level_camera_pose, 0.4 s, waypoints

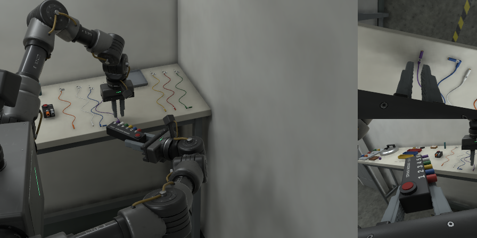R -137 997 1387, -81 18 56, 57 0 82, 36. L -222 1143 1755, -1 100 5, -95 0 -30, 14. Camera 1175, 0 55 83, 100 1 0
R466749597419518556557500582036 L444786689499600505405500470014

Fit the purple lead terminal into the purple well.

R466749597419518556557500582000 L444791689499600505404500471014
